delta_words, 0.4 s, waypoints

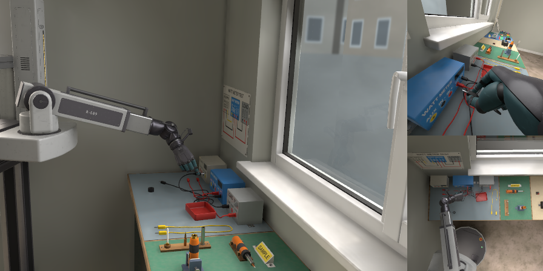R -11 569 1809, 47 87 12, 26 -1 -97, 0, tips 18 41 122, 16 64 122, 7 33 71, -8 29 65, -17 31 57. Base. Camera 678, 1 22 98, 100 -4 0

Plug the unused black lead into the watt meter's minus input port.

R right 0t500508497i501493498m500500500r500500499l501500501 B499503500
